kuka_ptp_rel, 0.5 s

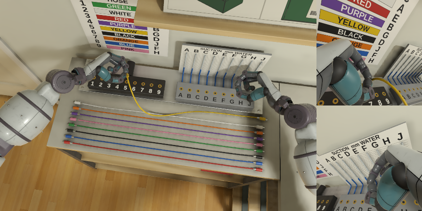R joints 110 52 -71 79 115 -38 31, 942 -223 150, 1 85 -53, 100 -3 -3, 0, tips 22 50 132, 29 66 135, 9 54 84. L joints 119 53 -86 80 128 -31 19, 933 198 147, -1 -84 -55, -100 4 -5, 0, tips 24 -48 134, 28 -63 136, 9 -56 78. Torso joints 292. Base. Camera 478 -9 1094, 34 6 -94, 16 -99 -1

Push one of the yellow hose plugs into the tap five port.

R: PTP_REL {A1 -6.74, A2 -1.66, A3 6.57, A4 -2.72, A5 9.59, A6 0.23, A7 -10.01}
L: PTP_REL {A1 -4.81, A2 0.05, A3 3.13, A4 0.12, A5 5.89, A6 3.01, A7 -0.12}
L: GRIP(0.5)
SET_torso({t1 -1.0})
